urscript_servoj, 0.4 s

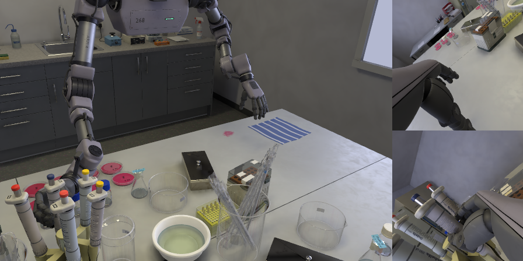R joints 11 17 63 77 34 33, 595 -509 235, 100 0 4, 0 -100 5, 18, tips 15 29 124, 22 63 125, 5 62 125, -12 62 122, -31 59 110. L joints -53 43 128 0 -38 43, 249 374 203, 0 0 -100, -100 0 0, 96, tips 15 12 123, 26 -105 124, 5 -106 125, -16 -106 122, -40 -102 103. Torso joints 741. Base. Camera 1335 -576 802, -76 47 -44, 51 86 4
servoj([0.1934, 0.3037, 1.0951, 1.3378, 0.5946, 0.5726]) # right
rq_move(207) # right
set_thumb([0.015, 0.029, 0.124]) # right
set_index([0.022, 0.063, 0.125]) # right
set_middle([0.005, 0.062, 0.125]) # right
set_ring([-0.012, 0.062, 0.122]) # right
set_little([-0.031, 0.059, 0.110]) # right
servoj([-0.9296, 0.7506, 2.2392, -0.0049, -0.6643, 0.7538]) # left
rq_move(0) # left
set_thumb([0.015, 0.012, 0.123]) # left
set_index([0.026, -0.105, 0.124]) # left
set_middle([0.005, -0.106, 0.125]) # left
set_ring([-0.016, -0.106, 0.122]) # left
set_little([-0.040, -0.102, 0.103]) # left
set_torso([0.741])
set_base([0.000, 0.000, 0.0000])

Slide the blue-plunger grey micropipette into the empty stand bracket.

servoj([0.2242, 0.2830, 1.0177, 1.2547, 0.6131, 0.6484]) # right
rq_move(245) # right
set_thumb([0.018, 0.061, 0.111]) # right
set_index([0.021, 0.045, 0.118]) # right
set_middle([0.005, 0.055, 0.122]) # right
set_ring([-0.012, 0.057, 0.120]) # right
set_little([-0.031, 0.060, 0.110]) # right
servoj([-0.9299, 0.7535, 2.2388, -0.0044, -0.6635, 0.7564]) # left
set_base([0.000, 0.000, 0.0001])
